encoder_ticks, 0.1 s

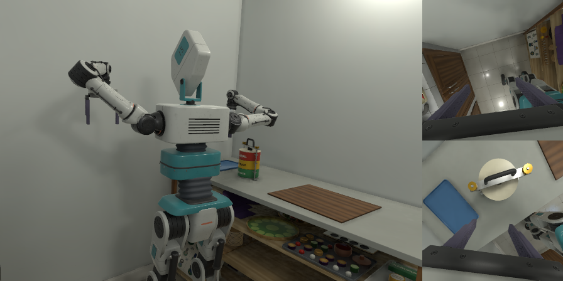R joints 132 86 -107 105 -80 113 149, 350 -471 274, 1 0 -100, -79 62 -1, 90. L joints -1 127 25 111 133 -96 32, 330 341 363, 0 0 -100, 0 -100 0, 128. Torso joints 401. Base. Camera -1209 744 527, 82 -56 -15, -56 -83 6
3553,3022,833,3240,1133,3338,3740,90,2041,3488,2338,3307,3559,956,2409,128,401,0,0,2048

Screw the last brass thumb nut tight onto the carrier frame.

3595,3017,787,3235,1146,3334,3737,90,2041,3489,2338,3306,3560,956,2409,128,401,0,0,2048
